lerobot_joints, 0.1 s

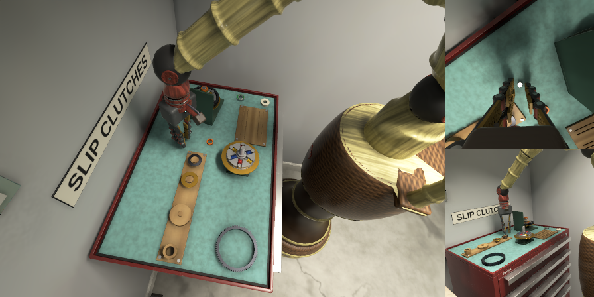R joints -18 30 27 75 0 47 38, 661 206 30, 0 0 -100, -34 -94 0, 22. Torso joints 310. Camera 452 542 609, 11 -51 -85, -94 -33 8
{"j1.pos": -18.0, "j2.pos": 29.9, "j3.pos": 27.5, "j4.pos": 74.9, "j5.pos": 0.0, "j6.pos": 47.3, "j7.pos": 37.9, "grip.pos": 17, "t1.pos": 310.0}

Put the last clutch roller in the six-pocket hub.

{"j1.pos": -18.0, "j2.pos": 30.0, "j3.pos": 27.7, "j4.pos": 74.9, "j5.pos": 0.0, "j6.pos": 46.8, "j7.pos": 37.9, "grip.pos": 17, "t1.pos": 310.0}
